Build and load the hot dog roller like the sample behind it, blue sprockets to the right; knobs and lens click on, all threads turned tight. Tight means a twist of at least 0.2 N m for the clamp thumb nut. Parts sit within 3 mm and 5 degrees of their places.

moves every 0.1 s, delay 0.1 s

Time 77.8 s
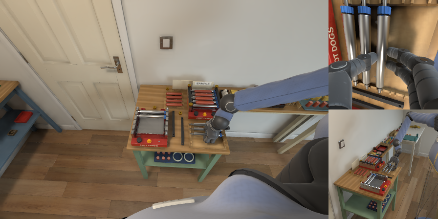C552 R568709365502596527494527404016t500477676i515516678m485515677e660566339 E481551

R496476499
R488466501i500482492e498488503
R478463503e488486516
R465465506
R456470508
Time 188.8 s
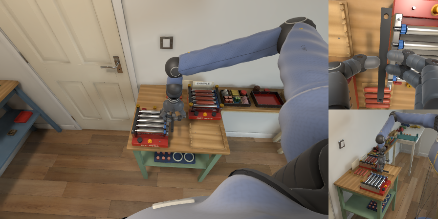C552 R512685378500600500400500507011t500483658i515516659m485516660e612561377 E481551

hold
R498499499
R491503499500501498500
R485505499500501497500e474497511
R482507499500500496500e467491514
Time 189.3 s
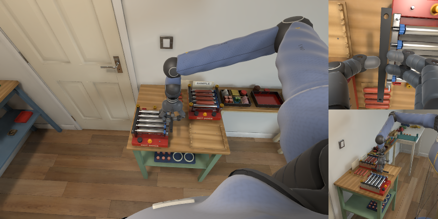C552 R511686378501600500400501508011t500483658i515516659m485516660e609561378 E481551

R484506500501500496500e470492512
R490504499
R497501499
hold
hold
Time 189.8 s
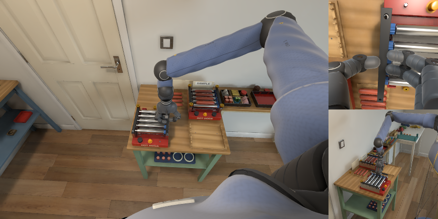C552 R506689378506600501400506508011t500483658i515516659m485516660e598558383 E481551

hold
hold
R498499499500499500500
R498499498
R499499498
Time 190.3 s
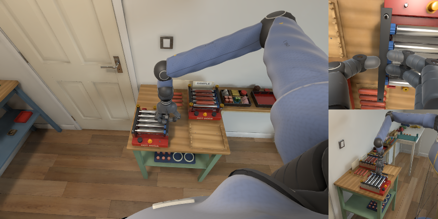C552 R505690378505600500400505507011t500483658i515516659m485516660e598559383 E481551

hold
R500501499500500499500
R499502499
R499503499
R499502499
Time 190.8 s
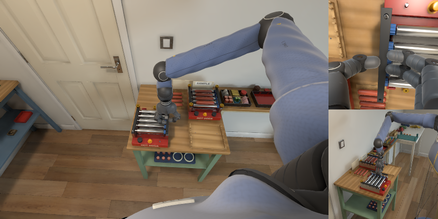C552 R505691378506600500400506507011t500483658i515516659m485516660e596559383 E481551

hold
hold
R499499498
hold
hold
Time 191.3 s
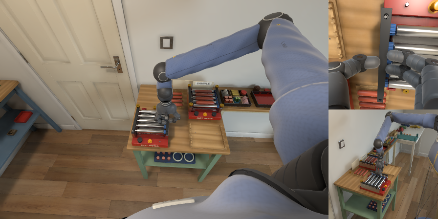C552 R505692378506600500400506507011t500483658i515516659m485516660e596560383 E481551

hold
R500502499
R500506499
R500508499
R500506499
R500503499
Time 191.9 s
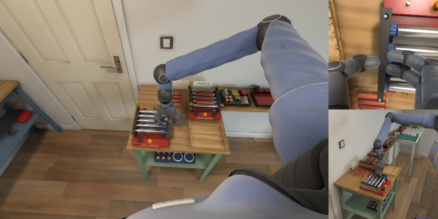C552 R505695378506600500400506507011t500482658i515516659m485516660e596562383 E481551

hold
hold
Rt500506497i500495498m500495497
R499499499t500502499i500498499m500498499
Rt500499500i500501500m500501500
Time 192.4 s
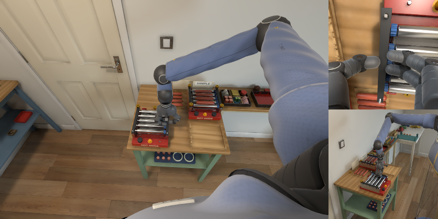C552 R505695378506600500400506507011t500482658i515516659m485516659e596562383 E481551

Rt500498500i500502500m500502500
Rt500497500i500504500m500503500
Rt500496500i500504500m500504500
Rt500494500i500506500m500507500
Rm500505500
hold
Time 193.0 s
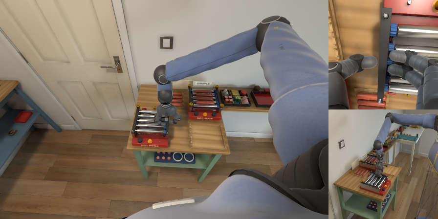C552 R505695378506600500400506507023t500476658i515522659m485522660e596562383 E481551

Rt500499500
R499497499
R499489500500497500500
R497482503500492500500
R494482510500479501500e499484501
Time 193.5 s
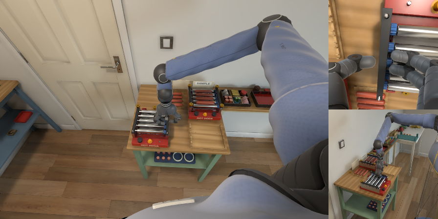C552 R505693378506600501400506504027t500474658i515523659m485523660e596562383 E481551

R490486517500467501500
R488490521499459500500
R487493523499456500500
R487495523499455501500
R488497523500456501500e492488503
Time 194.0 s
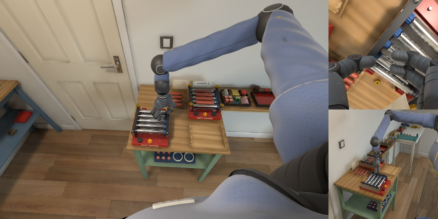C552 R500687389503600502419504442027t500474658i515524659m485523660e593554384 E481551

R488498523500455501500e489487504
R488498523500455500500
R488500523499455500500
R487502523499455500500e484491504
R487502524500455500500
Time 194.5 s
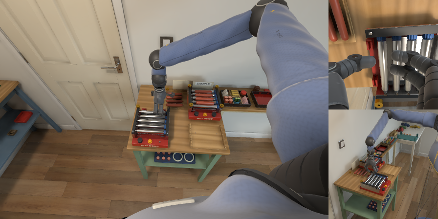C552 R494688402500600502488502401027t500474658i515524659m485523660e587550386 E481551

R487503524500455500500
R488506523499455500500e478495504
R488507524499454500500e476493504
R488510523500455500500e472495504
R487514524500454500500e469499504
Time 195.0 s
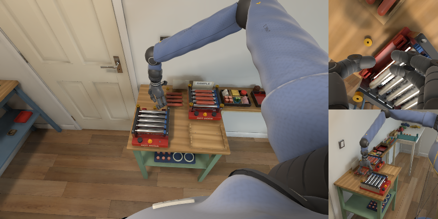C552 R488691416499600500566501425027t500474658i515524659m485524660e575544388 E481551

R487519522500457500500e471508504
R490524518501464500500
R493525512501475500500e491535502
R497521505501487500500e501539501
R500513501501496500500e501524500
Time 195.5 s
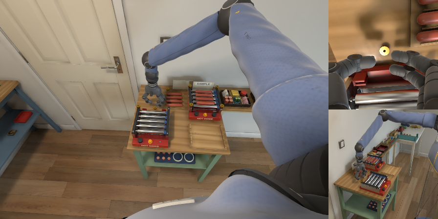C552 R483704426500600499598500479027t500474658i515524659m485523660e563550390 E481551

R500503500501499500500e498508500
R499500498
hold
R499498499
R500501499
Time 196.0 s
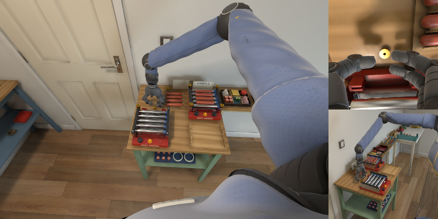C552 R483706426500600500598500481027t500474658i515524659m485523660e563555390 E481551

R500506499
R500509498
R500510498
R499509498
R499509498
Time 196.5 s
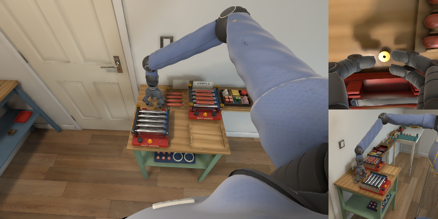C552 R483710426500600500598500481027t500474658i515524659m485524660e562557390 E481551

R499508499
R500507499
R500507499
R499507498
R499505498
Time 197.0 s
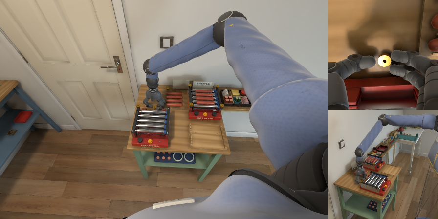C552 R483715426500600500598500480027t500474658i515524659m485523660e561561390 E481551

hold
hold
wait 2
Rt500504500i500497500m500497500
Rt500506500i500496500m500496500
Rm500496500
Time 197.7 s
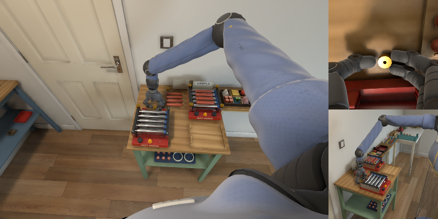C552 R483716426500600500598500481024t500476658i515522659m485522660e560562390 E481551

Rt500504500i500496500m500496500
Ri500496500m500496500
Rt500497500i500501500m500496500
Rt500499500i500501500m500501500
Rt500502498i500499499m500499499
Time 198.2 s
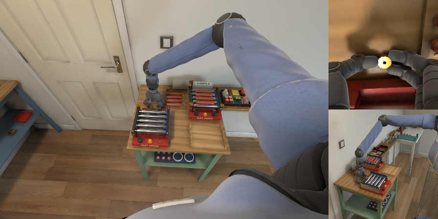C552 R483716426500600500598500481017t500479659i515519660m485517660e560562390 E481551

Rt500505498i500496499m500498499
hold
Rm500497499
R500489498t500503499i500497499
R501478498500498500500t500504499i500496499m500496499
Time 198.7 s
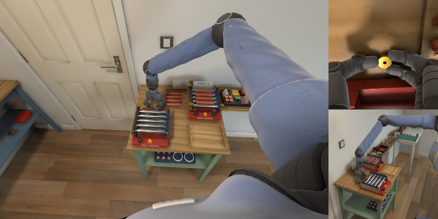C552 R483716426500600500598500481015t500481658i515518660m485517659e560562389 E481551

R506466494500492500500
R513460487500485500500t500505498i500495498m500496498
R522456481500476500500m500495498e534472497
R528458476500468500500t500506497i500495498e538474495
R533462472499463499500e540475492
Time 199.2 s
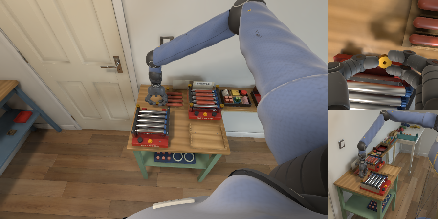C552 R490698420499600501600500508013t500481658i515517660m485516659e571549389 E481551

R532466471499461499500t500507497i500494498m500495498e541483491
R531474472499463499500e538488490
R527477476499467500500e534489490
R521488480499475499500e528503492
R514492487499483499500e521507494
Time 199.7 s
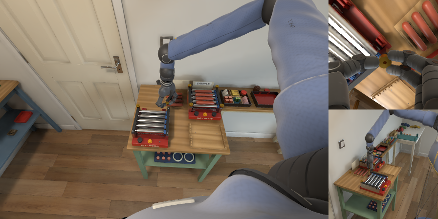C552 R504684407499600501578500563013t500482658i515517660m485516660e592539384 E481551

R507498493499491499500e508505498
R502499497
hold
hold
R498503500
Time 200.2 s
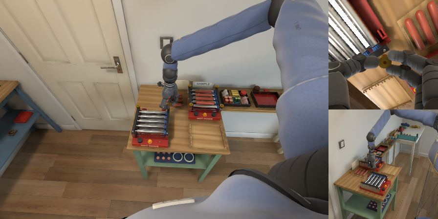C552 R508683404500600500566500575013t500482658i515517660m485516660e598540382 E481551

R497509500
R496512501
R496511501
R498508500
R499505499
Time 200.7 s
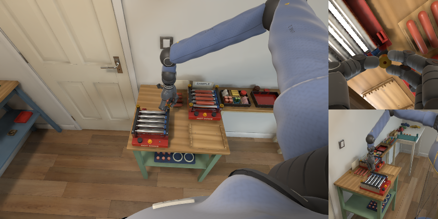C552 R507689405500600500567500575013t500482658i515517660m485516660e595543383 E481551

R499504498
R499504498
R500504499
R500503499
hold
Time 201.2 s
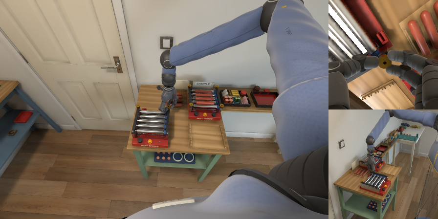C552 R507691405500600500567500575013t500482658i515517660m485516660e594546384 E481551

hold
hold
R500499499
R500496499
hold
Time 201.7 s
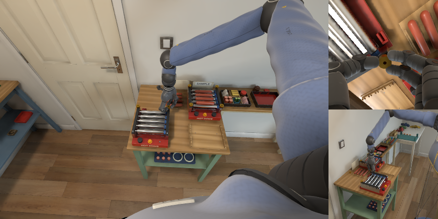C552 R507691405500600500567500575013t500482658i515517660m485516659e595546384 E481551

R499497500
hold
hold
R500500499
R500501499
R500502499
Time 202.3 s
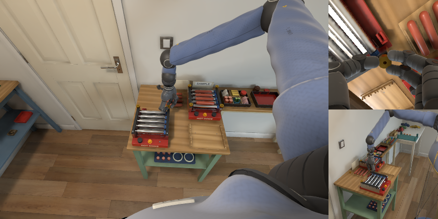C552 R507691405500600500567500575013t500482658i515517660m485516660e595545384 E481551

R499501499
R499500499t500506498i500494497
R499499499
hold
hold
R499498499500508500500m500494497
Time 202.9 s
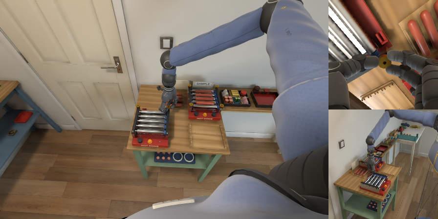C552 R507692405500600500567500575012t500481659i515516659m485516660e594546384 E481551

R499498499500518500500t500507496
R499499500500532500500e504509499
R499499500500543500500
R499498500501548500500
R499498500501550500500
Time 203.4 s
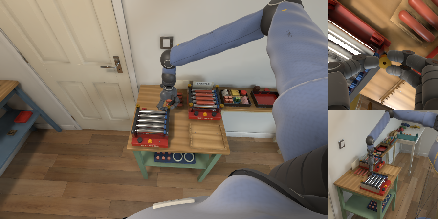C552 R507691405500600500592500540012t500481658i515516659m485516659e596549383 E481551

R500498500500549500500e506514498
R500499500500550500500
R500498500500549500500
R500498500500549500500e504513498
R501499499500549500500
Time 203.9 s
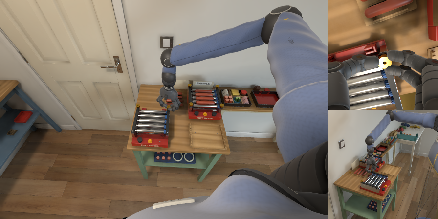C552 R507691406500600500592500460012t500481658i515516659m485516660e600556382 E481551

R501499499501550500500
R501498499501549500500e503512498
R501498499500549500500
R501498499500550500500
R501498498500550500500e503510498
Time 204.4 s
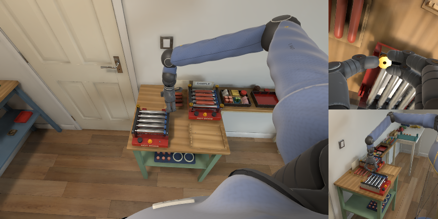C552 R508692406500600500516500401012t500481658i515516659m485516659e603562380 E481551

R501499498500549500500
R500498498500549500500
R500498498500550500500
R500499498501549500500e502509498
R500498497501549500500
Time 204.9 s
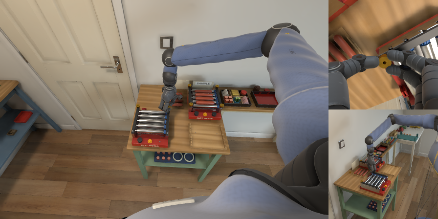C552 R508691406500600500431499427012t500481658i515516659m485516659e605568379 E481551

R500498497500550500500
R500499497500550500500
R499498497500549500500
R499498497500549500500e501508498
R499499498500549500500
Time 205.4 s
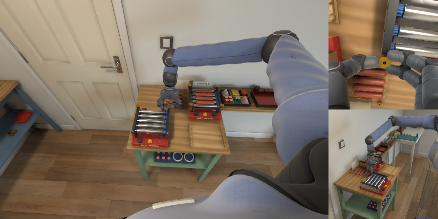C552 R508691406499600500400499509012t500481658i515516659m485516660e607573377 E481551

R498498498500549499500
R498498498500549499500
R498498498501549500500e501508498
R498498498501549500500
R498498498500549500500
